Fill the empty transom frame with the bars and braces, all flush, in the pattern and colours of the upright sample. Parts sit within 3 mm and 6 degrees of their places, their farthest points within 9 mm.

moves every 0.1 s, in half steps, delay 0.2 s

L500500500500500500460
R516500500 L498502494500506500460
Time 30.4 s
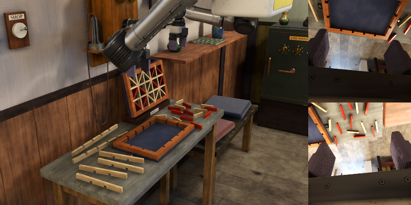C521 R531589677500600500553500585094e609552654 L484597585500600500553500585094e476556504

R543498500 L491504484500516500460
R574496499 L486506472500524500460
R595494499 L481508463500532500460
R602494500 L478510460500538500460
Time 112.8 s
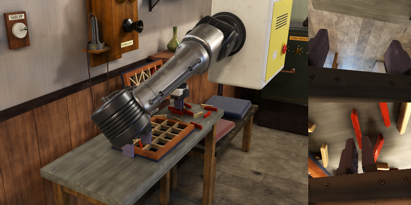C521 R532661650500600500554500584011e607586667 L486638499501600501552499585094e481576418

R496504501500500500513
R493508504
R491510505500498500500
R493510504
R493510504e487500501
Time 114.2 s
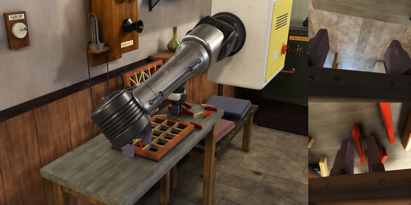C521 R530668651500600500553500585024e603588665 L486638499501600501552499585094e481576418

hold
hold
hold
hold
hold
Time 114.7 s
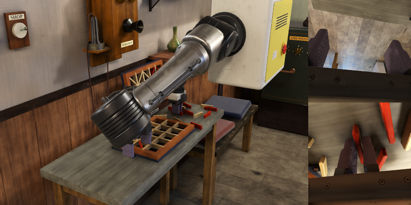C521 R530668651500600500553500585009e603588665 L486638499501600501552499585094e481576418

hold
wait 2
R500470500
R499442496500498500500
R492442475500492500500
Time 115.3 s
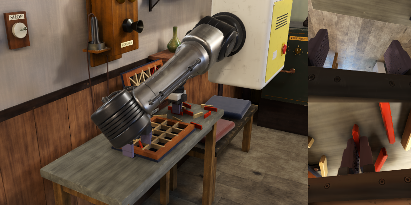C521 R530667651500600500553500585007e603588665 L486638499501600501552499585094e481576418

R483460448500486500500
R475478418500482500500
R471490400500480500500
R468498397500478500500e440528481
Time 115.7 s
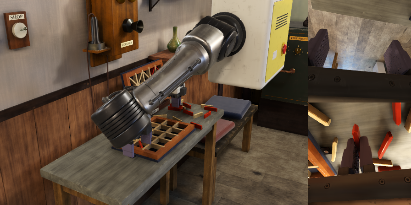C521 R527656644500600500547500588007e603585667 L486638499501600501552499585094e481576418

R468500397499478499500
R469500399500478500500
R471500398500478500500
R469500396500478500500
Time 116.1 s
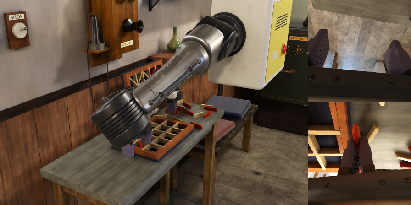C521 R521656622500600500533500595007e591591663 L486638499501600501552499585094e481576418

R469500396500478500500
R468500397500478500500e426524453
R469500396499478499500
R468500397499478501500
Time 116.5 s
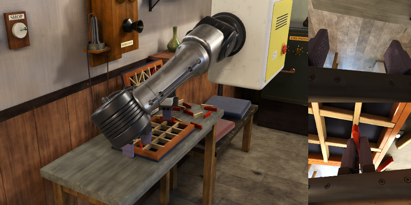C521 R514656600500600501517499599007e577599654 L486638499501600500552499585094e481576418

R469500399500478500500
R471500398500478500500
R468500397500478500500
R468500397500478500500e432508427
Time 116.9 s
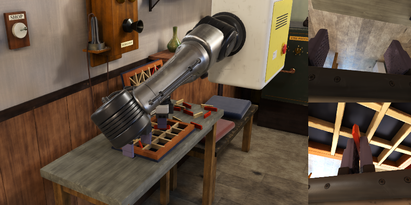C521 R508656578500600500500500600007e562604642 L486638499501600500552499585094e481576418

R471502400500478500500e436504425
R474508413499480501500e452504431
R480514429499484501500
R487516455500490500500
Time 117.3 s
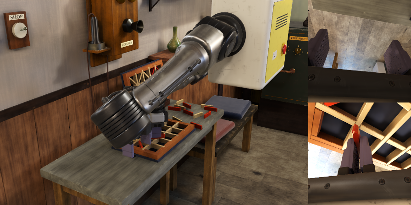C521 R501656556500600501484500599007e547606626 L486638499501600500552499585094e481576418

R494514478500494500500
R498510494
hold
hold
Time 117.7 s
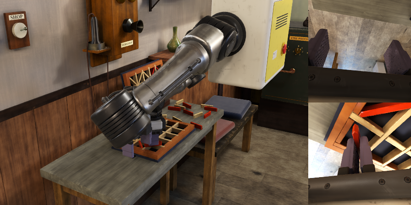C521 R499659548500600500477500597007e542607617 L486638499501600500552499585094e481576418

hold
R500504500497500500500
R503508500
R503508500
R500510500
